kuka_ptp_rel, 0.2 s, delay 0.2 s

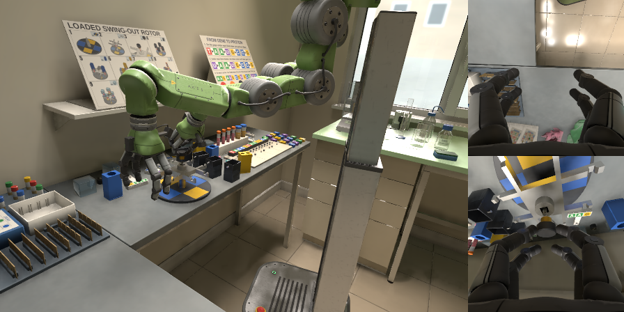R joints -59 30 40 16 -3 -103 33, 497 209 167, 50 -28 -82, 49 87 0, 29, tips 18 -21 147, 18 23 147, -18 16 145, -18 -16 145. L joints 46 -2 70 36 46 -129 -14, 404 540 185, 0 0 -100, -97 24 0, 87, tips 18 52 147, 18 -51 146, -18 -51 147, -18 51 147. Torso joints 817. Base. Camera -13 1083 527, 31 -88 -35, -93 -35 7

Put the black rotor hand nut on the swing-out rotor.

R: PTP_REL {A1 -0.02, A2 0.04, A3 -0.11, A4 -0.02, A5 -0.04, A6 0.08, A7 0.02}
R: GRIP(14.0)
L: PTP_REL {A1 0.01, A2 0.05, A3 -0.04, A4 -0.02, A5 -0.01, A6 0.02, A7 -0.02}
L: GRIP(87.6)
